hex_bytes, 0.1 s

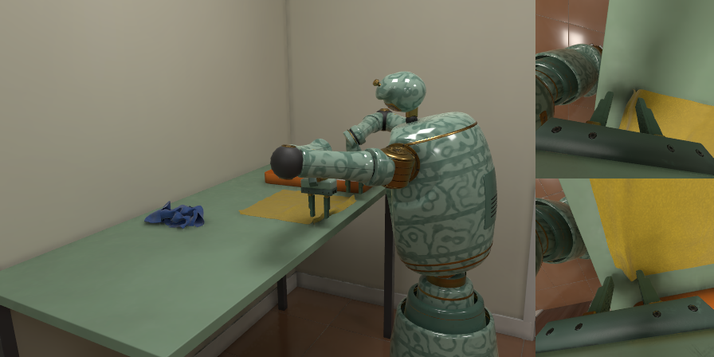R 314 509 1790, 0 100 1, -85 -1 53, 40. L 149 509 1520, 1 100 0, -86 1 52, 40. Base. Camera 548, -1 24 97, 100 5 0

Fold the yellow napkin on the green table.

7F888379F800800800A2780A87E798800800800A23800800800
